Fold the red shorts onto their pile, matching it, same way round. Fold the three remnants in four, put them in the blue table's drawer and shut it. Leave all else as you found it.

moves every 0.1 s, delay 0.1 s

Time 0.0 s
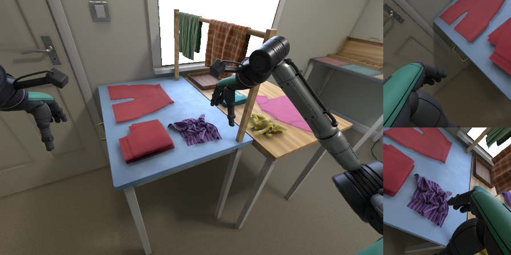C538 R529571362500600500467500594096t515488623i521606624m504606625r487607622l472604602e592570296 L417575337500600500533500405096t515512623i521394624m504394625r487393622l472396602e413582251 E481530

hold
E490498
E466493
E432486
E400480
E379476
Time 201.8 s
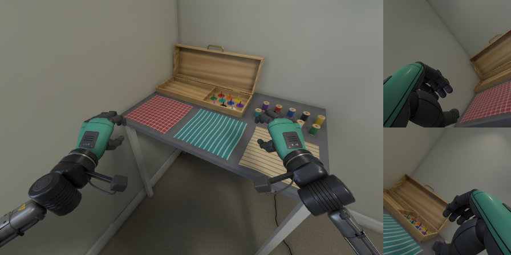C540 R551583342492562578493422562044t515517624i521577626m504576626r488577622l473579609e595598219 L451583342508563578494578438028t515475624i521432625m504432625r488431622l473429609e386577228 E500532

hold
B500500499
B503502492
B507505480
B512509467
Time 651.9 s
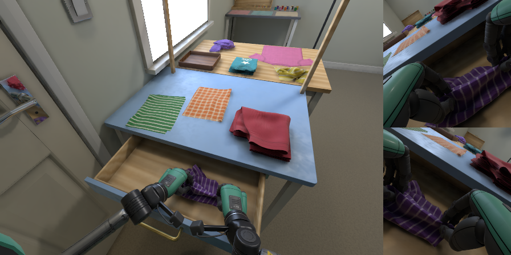C544 R520643310486593535520468593000t517544622i521558625m505556624r487553622l472554610e597591233 L494643320531593520457533416000t516456622i520442625m504443624r488447621l473445609e405595234 E514536

L500500500
hold
Ri499490497 L500499500500500501500i500510497
R500499499498500500500t500504498i500495498m500501499r500504500l500504500 L499499499499501501500t500495498i500505498m500500499r500496501l499496500
R499499498497499500500t499490502i500504500m499508501r500512500l500511500 L499499498497501501500t499509501i501496500m500493501r500490501l499490500
R499499498497499500500t499481502i500511500m499513501r500516500l500514500 L499500498497500502500t499518502i501490500m500488501r500489500l500489500
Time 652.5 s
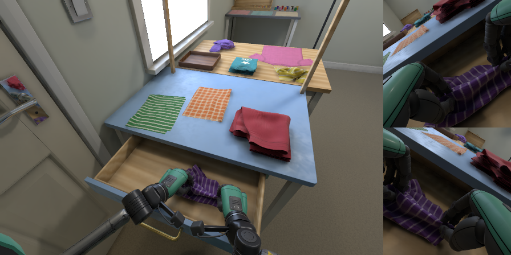C544 R520643310486593534520469593000t516544622i521557625m505556624r487553622l472555610e597591232 L494643320530593519456531416000t516457622i520442625m504443624r487446621l473445609e405595235 E514536

R499499498497499500500t499479503i500512501m500512501l500510500 L500499498497500502500t499520502i501488500m500488501r500491499l499488500
R499499497496499501500t499486501r500507500l501508500 L500498497497501502500t499514502i500491501m500493501r500491500l500491500
R499499497496500501500t500495500m500503500e502496504 L499498497497501502500t500505500i500497500m500497500l500494500
R499496499497500500500t500499500 L499497498497501502500t500501500
R499493499497499500500 L500494499497501501500
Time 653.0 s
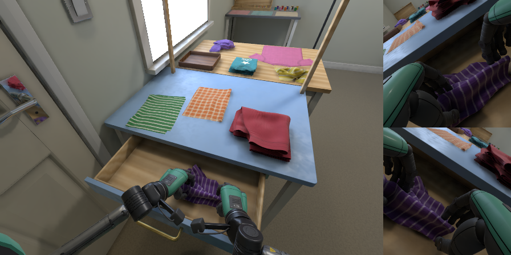C544 R520643308484595528519475595030t515524624i521569626m504569625r487569622l473570610e598590234 L493643318527595513454525415031t515476624i521430625m504431626r487431622l472429609e403594238 E514536

R500492499497499501500 L500493499497500501500
R500491500497499501500 L500490500498500502500
R501484501499500500500 L500483501499500501500
R502475501 L499475502501500499500
R503472501502500499500 L499471503
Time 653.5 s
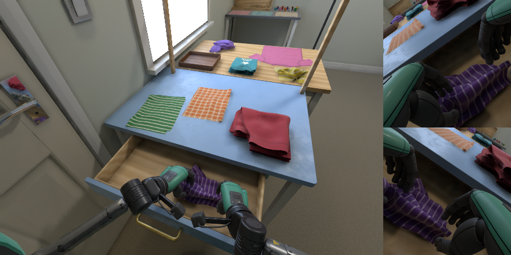C544 R519638308483596523518480596031t515524624i521569626m504570625r487569622l473571610e599588235 L493638318524597509453520414030t515476624i521431625m504430625r487430622l472428609e402593241 E514536

R503471501503500499500e506493505 L500471503502500499500
R503471502e505493507 L500471503502500499500
R502474502502501500500e504494506 L500474503502499499500
R501484501e502497503 L500483502
hold
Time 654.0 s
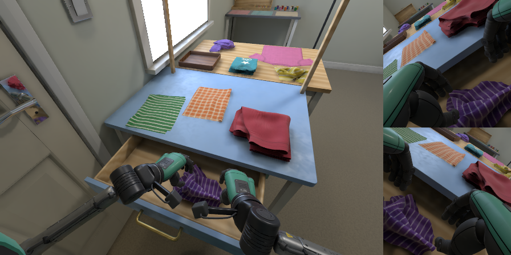C544 R521622309484595527519476595031t515524624i521569626m504570625r487569622l473571610e602584237 L493622320526596513454524415030t515476624i521431625m504430625r487430622l472428609e400590243 E514536

R500499500
hold
L500499502t500498500i500501500m500503500r500503500l500503500
R500500500 L501493513500498500500t500496500i500504500m500505500r500506500l500505500
L503486525501495501500t500496500l500505500
L504482531501494502500t500496500i500504500m500505500r500506500l500505500
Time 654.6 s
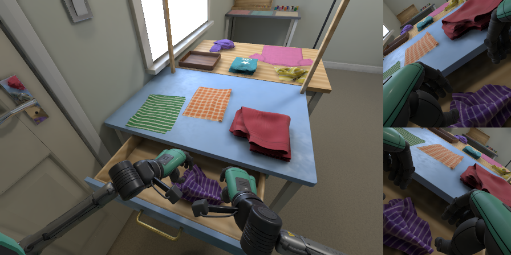C544 R521621309485595528519475595031t515524624i521569626m504570625r487569622l473571610e602584238 L493619322526596514455525414027t515475624i521432625m504433625r487433622l472430609e401591246 E514536

L504482531501494502500t500497500i500504500m500505500r500506500l500506500
L503482530501494502500t500497500i500504500m500505500r500506500l500506500
L504483531501494502500t500497500i500504500m500505500r500505500l500506500
L507490536501495502500t500496500i500504500m500505500
L511498540500497501500t500496500i500504500
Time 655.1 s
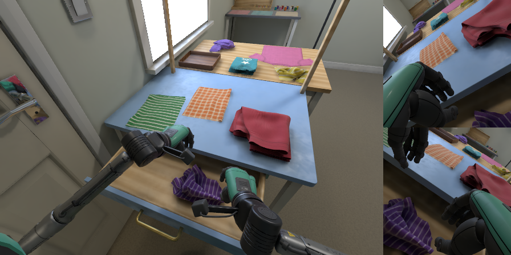C544 R521621309485595528519475595031t515524624i521569626m504570625r487569622l473571610e602584238 L495610340521596518464524410015t515470624i521438625m504440625r487442622l472439609e411595259 E514536

L512502542499498501500t500496500i500504500
L513503542t500496500
L513502541500499501500t500498500i500501500m500501500
L513502541500498501500t500492498i499503499m500502499
L512502542t500499500i499500500m500501500
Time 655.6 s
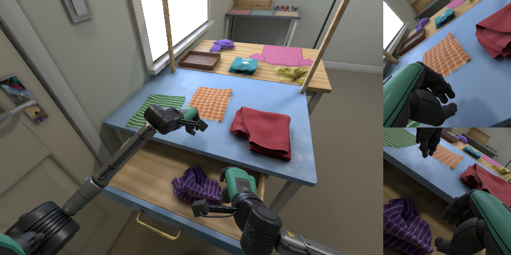C544 R521621309485595528519475595031t515524624i521569626m504570625r487569622l473571610e602584238 L501611362518597517467522408006t516464624i521443625m504444625r487443622l472441609e426594275 E514536

L512503542500499501500t500493498i500503499m500502499
L513503542500498501500t499502501i500499500m500499500
L513502542500498501500i501499501
L513502542
L512503539500499501500
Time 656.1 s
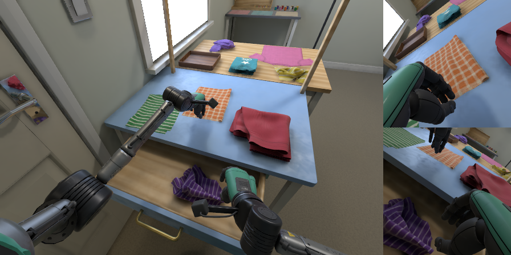C544 R521621309485595528519475595031t515524624i521569626m504570625r487569622l473571610e602584238 L508612383515597516469520407000t515460623i521445624m504445625r487443622l472441609e441587290 E514536

L508507528
L505510516501499500500
L503512510
L503511508
L502509505
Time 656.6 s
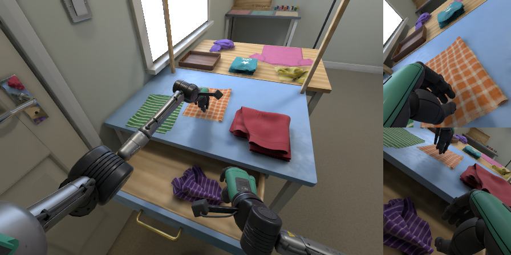C544 R521621309485595528519475595031t515524624i521569626m504570625r487569622l473571610e602584238 L512616398514598516470519407004t515462624i521443626m504444625r487443622l472441609e452578297 E514536

L500507502
L500506500
L500505499
hold
L500501500
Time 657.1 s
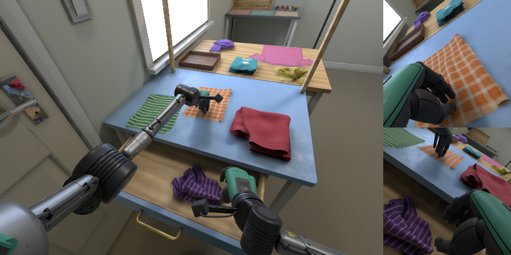C544 R521621309484595528519475595031t515524624i521569626m504570625r487569622l473571610e602584238 L513620400514598516470520407004t515462624i521443626m504444625r487443622l472441609e454578298 E514536

hold
hold
L500501500t500501500
L500502500
L500503500
L499504500
hold
Lt501502501
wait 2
L499503495500501500500t500503501
